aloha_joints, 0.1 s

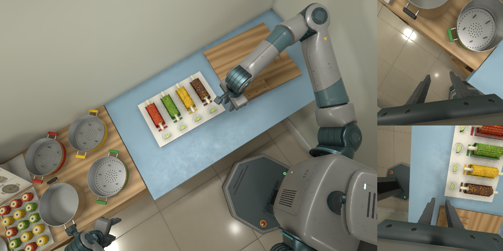R joints 116 47 -102 122 -71 88 14, 492 -219 179, 0 0 -100, 85 -53 0, 32. L joints 88 53 -71 70 -98 106 30, 680 502 141, 0 0 -100, 24 -97 0, 62. Torso joints 616. Base. Camera 443 135 1086, 18 -19 -96, -88 -48 -7
[1.535, 0.918, -1.231, 1.229, -1.706, 1.853, 0.529, 0.49, 2.023, 0.820, -1.772, 2.124, -1.245, 1.527, 0.251, 0.25, 0.616, 0.000, 0.000, 0.000]

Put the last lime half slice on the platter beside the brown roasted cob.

[1.535, 0.918, -1.231, 1.230, -1.707, 1.852, 0.530, 0.49, 2.025, 0.820, -1.770, 2.124, -1.235, 1.533, 0.251, 0.25, 0.616, 0.000, 0.000, 0.000]
